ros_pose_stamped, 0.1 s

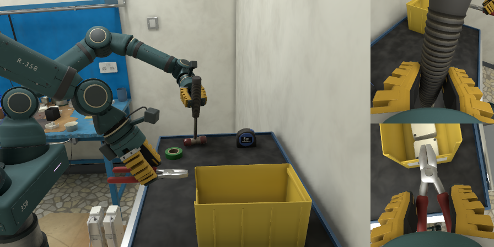R 587 -241 172, 52 0 -86, 0 -100 0, 42. L 684 174 188, 26 -89 -38, -96 -28 0, 26. Camera 703 -782 499, -6 92 -38, 100 4 -6
right_pose: {position: {x: 0.5874, y: -0.2409, z: 0.1725}, orientation: {x: 0.964, y: -0.001, z: 0.267, w: 0.000}}
right_gripper: {position: 0.0423}
left_pose: {position: {x: 0.6842, y: 0.1742, z: 0.1883}, orientation: {x: 0.665, y: -0.500, z: 0.443, w: 0.333}}
left_gripper: {position: 0.0260}

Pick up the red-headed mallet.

right_pose: {position: {x: 0.5869, y: -0.2410, z: 0.1729}, orientation: {x: 0.964, y: -0.001, z: 0.267, w: 0.001}}
right_gripper: {position: 0.0331}
left_pose: {position: {x: 0.6816, y: 0.1841, z: 0.2098}, orientation: {x: 0.649, y: -0.458, z: 0.497, w: 0.349}}
left_gripper: {position: 0.0057}
